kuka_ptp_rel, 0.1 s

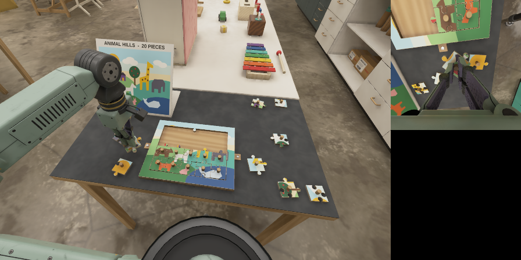R joints -99 100 80 117 77 95 78, 554 270 75, -1 0 -100, -99 13 1, 8. Torso joints 582. Base. Camera 233 12 529, 65 10 -75, 15 -99 0

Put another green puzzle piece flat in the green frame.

PTP_REL {A1 2.35, A2 0.97, A3 0.59, A4 0.30, A5 -0.64, A6 -1.25, A7 -10.73}
GRIP(0.2)
